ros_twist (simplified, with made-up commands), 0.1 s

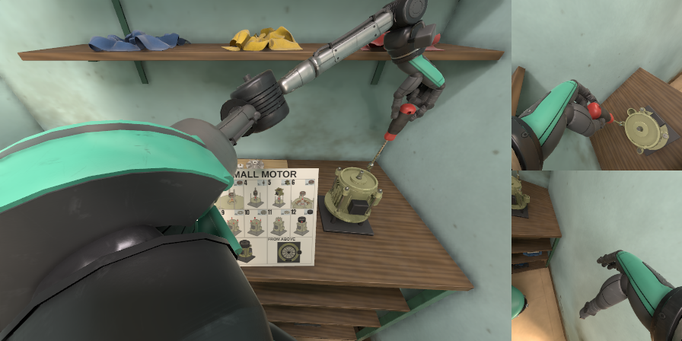R 261 -377 481, 0 0 -100, 99 14 0, 96, tips 15 -12 123, 21 106 124, 4 106 125, -13 107 122, -28 104 102. L 617 242 395, 1 6 -100, -70 71 4, 14, tips 13 -26 124, 15 -66 125, 7 -45 63, -10 -43 56, -22 -42 51. Base. Head 57 39. Camera 51 71 584, 42 65 -63, 84 -55 -1

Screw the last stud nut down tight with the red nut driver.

right_twist: {linear: {x: 0.000, y: 0.000, z: 0.000}, angular: {x: 0.00, y: 0.00, z: 0.00}}
right_gripper: {position: 0.096}
right_thumb: {thumb_x: 0.000, thumb_y: 0.000, thumb_z: 0.000}
right_index: {index_x: 0.000, index_y: 0.000, index_z: 0.000}
right_middle: {middle_x: 0.000, middle_y: 0.000, middle_z: 0.000}
right_ring: {ring_x: 0.000, ring_y: 0.000, ring_z: 0.000}
right_little: {little_x: 0.000, little_y: 0.000, little_z: 0.000}
left_twist: {linear: {x: 0.004, y: -0.003, z: 0.001}, angular: {x: -0.19, y: -0.26, z: 1.95}}
left_gripper: {position: 0.000}
left_thumb: {thumb_x: 0.000, thumb_y: 0.000, thumb_z: 0.000}
left_index: {index_x: 0.000, index_y: 0.000, index_z: 0.000}
left_middle: {middle_x: 0.000, middle_y: 0.000, middle_z: 0.000}
left_ring: {ring_x: 0.000, ring_y: 0.000, ring_z: 0.000}
left_little: {little_x: 0.000, little_y: 0.000, little_z: 0.000}
cmd_vel: {linear: {x: 0.000, y: 0.000}, angular: {z: 0.00}}
head: {pan: 0.00, tilt: 0.00}
